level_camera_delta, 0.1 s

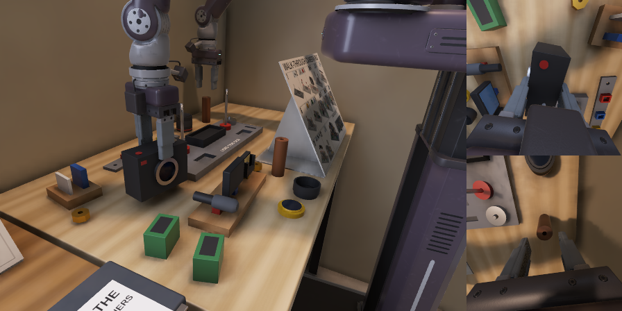R -87 193 1066, 1 100 1, -93 0 37, 48. L -141 221 527, 0 100 0, -79 0 61, 50. Base. Camera 331, 2 40 92, 100 -5 0

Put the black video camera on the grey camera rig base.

R501500500500500500500 L531473527499497500490 B500500500
